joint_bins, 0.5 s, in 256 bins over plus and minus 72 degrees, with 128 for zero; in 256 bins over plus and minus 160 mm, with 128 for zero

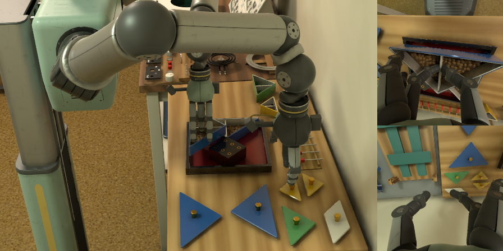R joints -34 134 29 103 -67 31 43, 513 -386 254, 0 0 -100, 0 100 0, 40, tips 0 -30 145, 23 100 131, 0 28 146, -23 100 131. L joints 95 29 -105 134 -68 -8 100, 340 52 88, -1 -17 -98, 4 98 -17, 0, tips 0 9 144, 23 -78 145, 0 -6 146, -23 -79 145. Torso joints 773. Camera 306 -1386 1036, 0 84 -55, 100 -3 -4

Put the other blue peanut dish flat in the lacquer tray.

128 128 128 128 128 128 128 81 128 128 128 128 128 128 128 128 128 128 128 128 123 127 125 126 130 121 125 0 128 128 128 128 128 128 128 128 128 128 128 128 128
